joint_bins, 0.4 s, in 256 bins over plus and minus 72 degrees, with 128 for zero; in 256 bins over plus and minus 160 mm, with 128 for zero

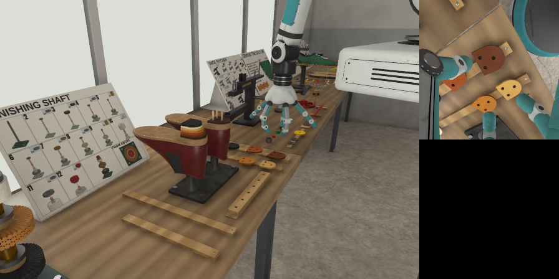R joints 7 43 122 1 15 -118, 467 -47 120, 0 1 -100, -34 94 1, 73, tips 0 -45 147, 113 -37 129, 27 36 147, -26 36 147, -112 -37 129. Torso joints 836. Camera -109 771 464, 70 -61 -37, -66 -75 -1

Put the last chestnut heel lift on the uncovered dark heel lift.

128 148 118 129 118 127 118 128 128 128 128 128 128 128 128 128 128 128 128 128 128 128 128
